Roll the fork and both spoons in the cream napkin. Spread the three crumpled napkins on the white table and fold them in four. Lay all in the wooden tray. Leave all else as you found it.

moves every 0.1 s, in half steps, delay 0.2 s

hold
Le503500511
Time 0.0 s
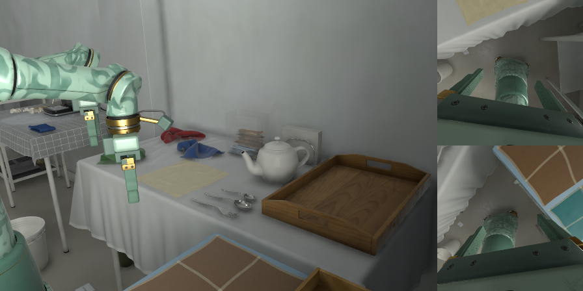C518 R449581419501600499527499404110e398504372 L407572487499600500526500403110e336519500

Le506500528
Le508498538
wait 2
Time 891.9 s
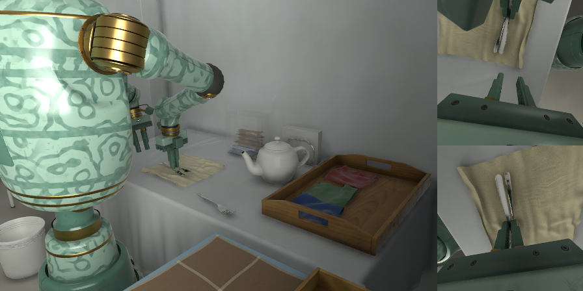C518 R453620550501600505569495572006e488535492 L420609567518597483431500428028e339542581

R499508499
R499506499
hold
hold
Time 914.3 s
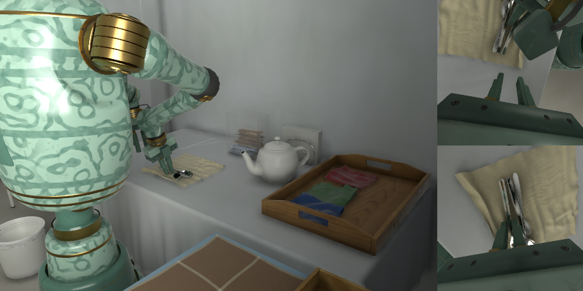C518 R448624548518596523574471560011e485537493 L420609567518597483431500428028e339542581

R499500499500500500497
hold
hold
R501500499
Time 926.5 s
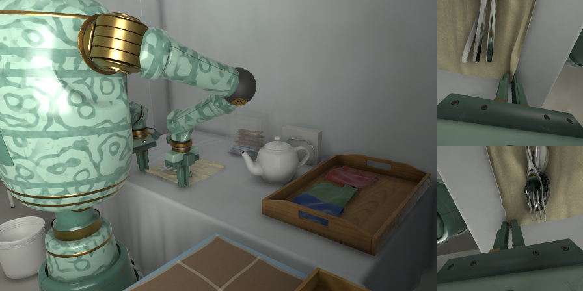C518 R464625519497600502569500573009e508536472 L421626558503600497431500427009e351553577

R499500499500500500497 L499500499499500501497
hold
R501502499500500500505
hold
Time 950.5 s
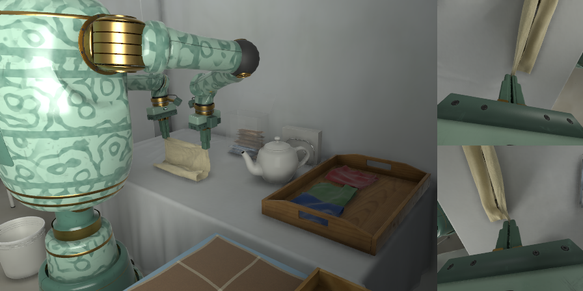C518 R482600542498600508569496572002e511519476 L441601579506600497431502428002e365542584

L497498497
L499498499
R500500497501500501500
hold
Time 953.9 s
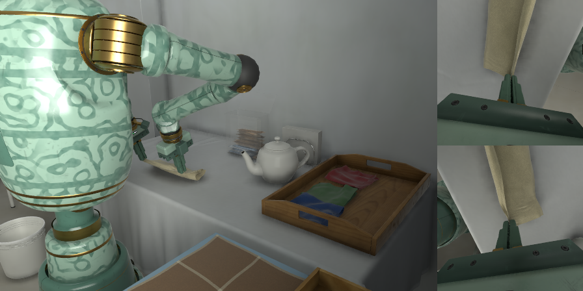C518 R463613521513596524567473569002e511528474 L421615559524596514434527430002e342549577

hold
R499500499 L499500501
hold
R500502497 L497504500
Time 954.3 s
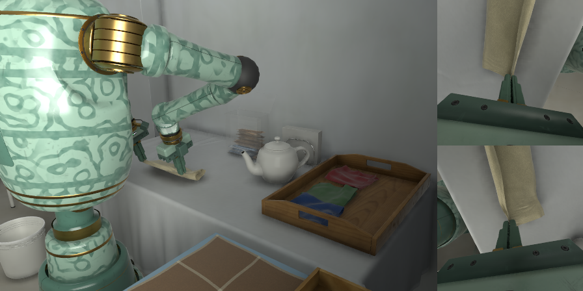C518 R463614521513596525567473569002e511529473 L421616558524596514434527430002e341550576

R498506496 L497506497
R496512493 L496512496
R494516492 L496516496
R496518493 L496516496
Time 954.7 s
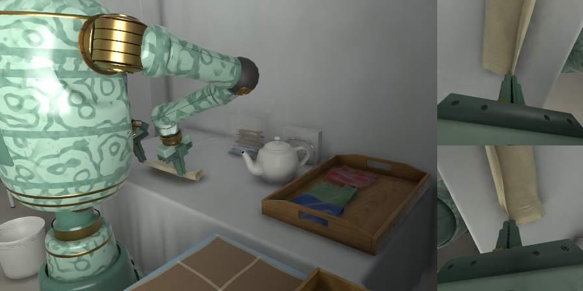C518 R463615521513596525567473569002e510530473 L421617558524596514434527430002e341550576

R497518494 L497516497
R500516497 L497516500
R501516499 L497514500
R501516499 L499514501
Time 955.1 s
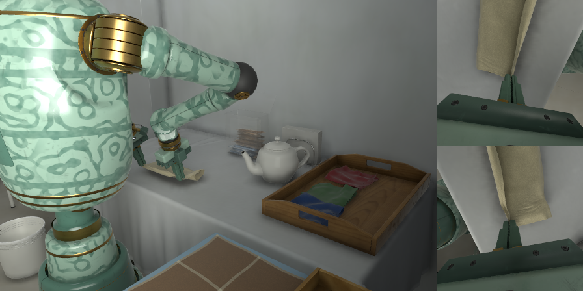C518 R462619519513596525567473569002e509533473 L420620557524596514434527430002e341551575

R501516499 L500514500
R501514499 L500512500
R501510499 L499508501
hold
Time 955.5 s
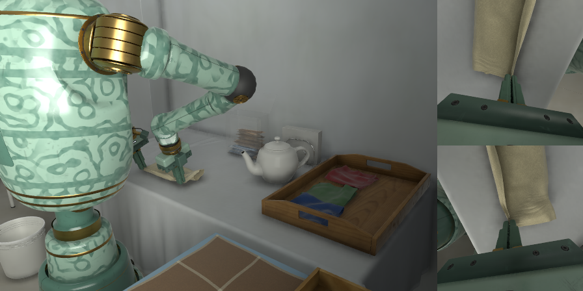C518 R462622520513596525567473569002e509535473 L420624557524596514434527430002e341553574

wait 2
R501502499 L500500500
R501504499 L501502501
R501506499 L501504501
hold
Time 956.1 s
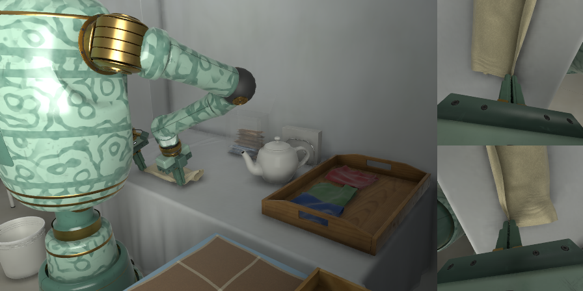C518 R462623520513596525567473569002e508536473 L420624558524596514434527430002e341553574

R501502499 L499502501
hold
hold
hold
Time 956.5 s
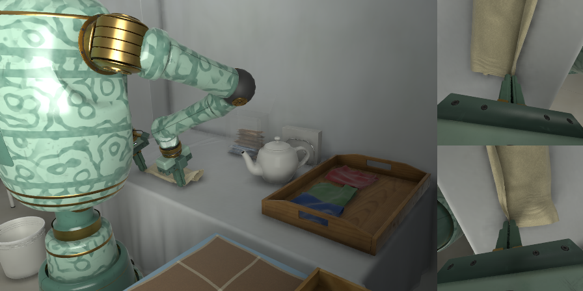C518 R462624520513596525567473569002e508537472 L420625558524596514434527430002e341553574

R501500499500500500510 L497500500501500501510
R501500499501500499506 L497498500501500501507
L498500496
hold
hold
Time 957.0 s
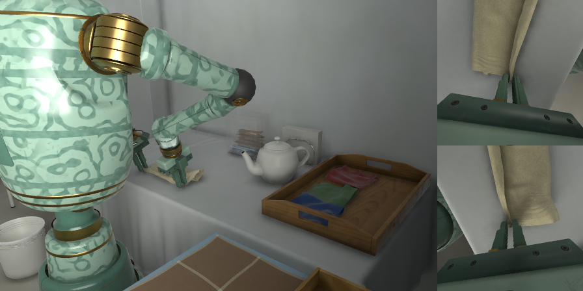C518 R462624519513596525567472569006e508537472 L420625558524596515434527430008e341553574

hold
R499498499500500500505 L500500497500500500504
R497498497 L498500496
R496498496500500500505 L494500494499500499505
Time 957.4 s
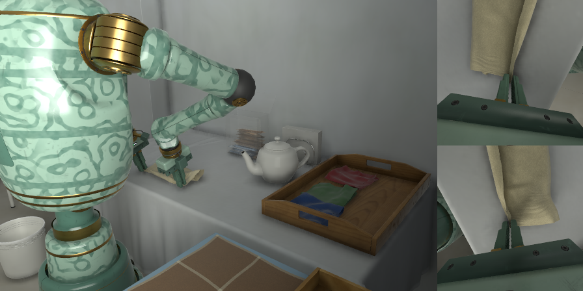C518 R462624519514596525567472569007e508537472 L420625558524596515434527430007e341553574

R496498496 L494500494
R494498494 L491500492
R491498492e497496506 L490500490
R490496490 L490498490
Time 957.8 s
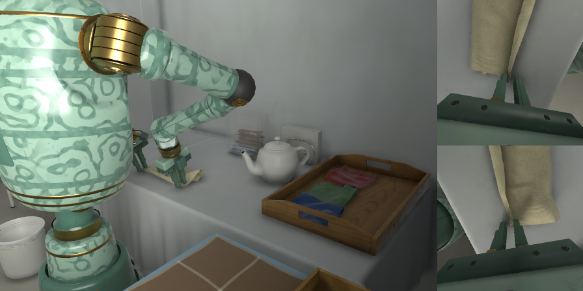C518 R461624519514596525567472569016e508537472 L420625557525596515434528430016e341553574

R490494490 L490496490
R494490492499500501506 L493490493500500503506
R497480494496500504500 L496480496496500504500
R501470499493500504505 L499470499494500506504
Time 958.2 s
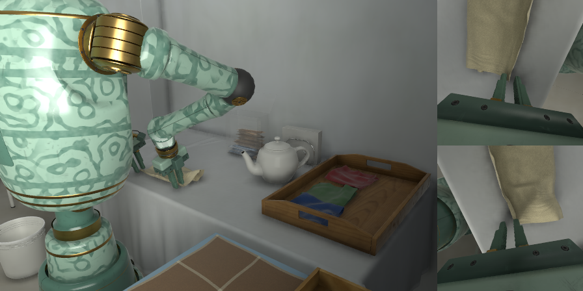C518 R459623517514596525567472569016e508537473 L417624555524596515434527430020e339553573

R501464499490500507500 L499464501493500507500
R501464499492500509504 L499464501492500509504
R501470499493500507500 L499470501493500507500
R501480499496500504500 L499480501496500504500
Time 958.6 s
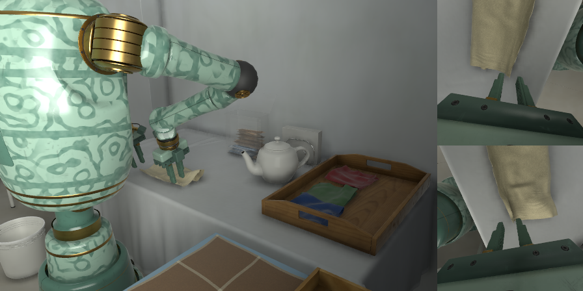C518 R459617516509597520568479570030e510532473 L417618555520597511433521429030e340551575

hold
L500498500
hold
hold
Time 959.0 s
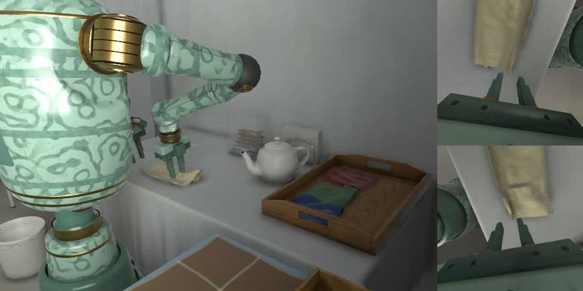C518 R460613516506598518568482571030e511528473 L417614555517598508433518428030e341548577

R506496506499500501510 L506496506499500501509
R513494512497500503520 L512494514496500504518
R524492521493500504500 L520492522494500506500
R535490528492500506510 L528490529492500506509
R538486533492500509500 L530486535490500507500
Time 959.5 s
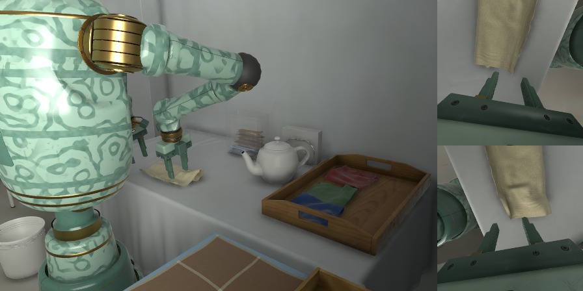C518 R461613518505598517568484571050e512527472 L418614557516599507432515428048e342548578

R540486536490498510510 L533484537490502510509
R539488535490498510500 L532484536492502509500
R536488532492500509510 L529486533492500506509
R527490523494500506500 L522490524493500504500
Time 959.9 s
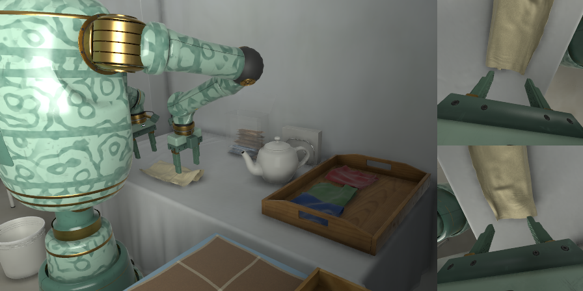C518 R469610524500599510569493572070e513524472 L424612564510600500431507428066e349546581

R517492514497500503500 L514494514496500504500
R509496505 L507496507
R503498503
hold
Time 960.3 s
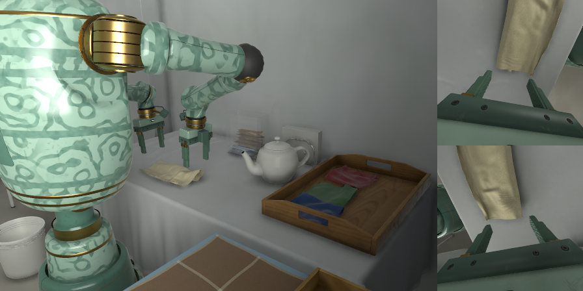C518 R475608529494600505569500573080e513522472 L429610569505600495431500428075e355545582

hold
R493502504499500499497 L501502501500500500497
R486504512497500497496 L503506503500500500495
R476508522497500497500 L503512503
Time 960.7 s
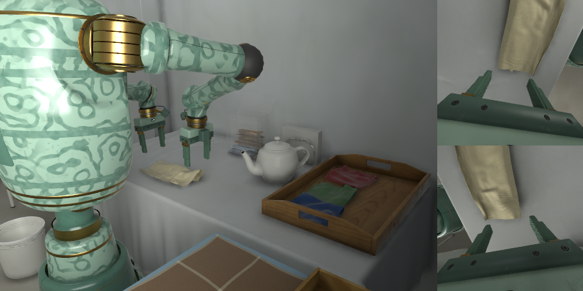C518 R475608530495600505569500573080e513522473 L430609570505600495431500428075e356545582

R471510530496500496500 L506516503
R468514533496500496500 L507520501
R468516533497500494496 L507522504500500500496
R471516528498500496500 L506522503
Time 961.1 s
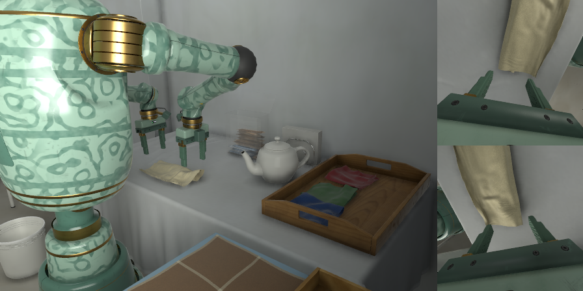C518 R471610534497600503569500573076e508524479 L431612570505600495431500428070e357546582

R478516520 L503520500
R489520512499500499500 L501520499
R493522504 L501520499
R496526502 L500522500
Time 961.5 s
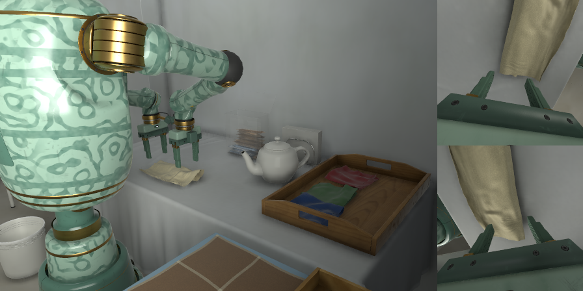C518 R465614540499600500569500573072e501527486 L432617571505600494431499428066e358548580

R497528503 L500524500
R499530501 L501522499
R499528501 L500520500
R497520500 L500514500
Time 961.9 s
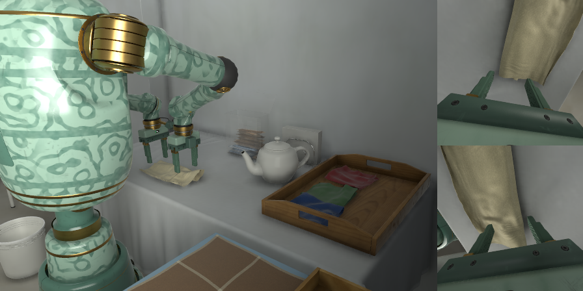C518 R464619541500600500569501573072e498531487 L432622571505600495431499428066e359551579

R497512500 L499510499
R500506500
hold
hold
